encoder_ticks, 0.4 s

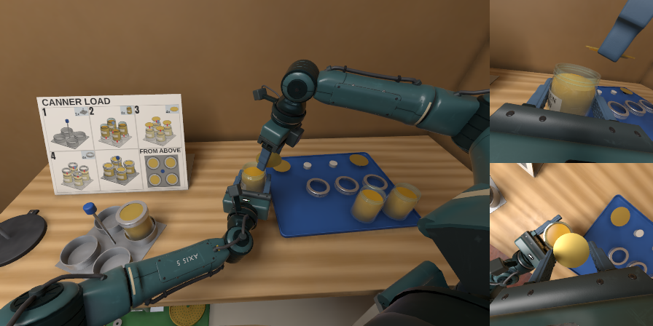R joints 83 67 -80 110 85 -82 -165, 466 -296 191, 21 10 -97, 46 -89 0, 63. L joints 55 -12 -102 65 -48 -47 -67, 493 -271 113, 76 -65 0, -65 -76 0, 67. Torso joints 470. Base. Head -27 40. Camera 105 -39 547, 68 -35 -65, -46 -89 0
2989,2809,1143,3298,3013,1121,176,63,2669,1913,890,2783,1506,1515,1290,67,470,0,0,2048,1736,2507

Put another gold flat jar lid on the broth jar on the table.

2982,2781,1125,3318,2998,1138,193,57,2669,1913,890,2784,1506,1515,1289,57,471,0,0,2048,1738,2507
